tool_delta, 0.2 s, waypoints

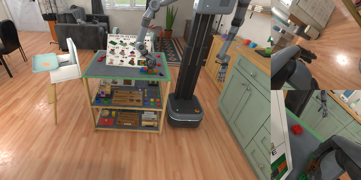R 157 667 1307, -1 100 0, 100 1 -1, 25, tips 17 24 123, 25 66 124, 6 66 124, -14 43 57. L 910 834 1378, 14 97 -20, 55 9 83, 96, tips 17 13 122, 29 -106 123, 6 -107 125, -18 -107 121. Base. Camera 1520, 1 59 81, 100 -2 0

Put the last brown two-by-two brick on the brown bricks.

R500501501500500500486t501508498i500496499m500496498r500500500 L500500500i500500500m500500500 B500500500
